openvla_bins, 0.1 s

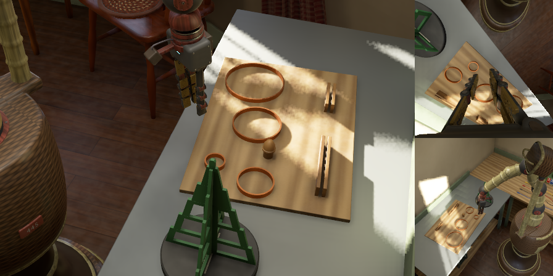R -25 -79 1212, 7 68 73, -55 -58 60, 30. Camera 963, 1 -72 -70

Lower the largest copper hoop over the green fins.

133 120 145 129 118 115 49
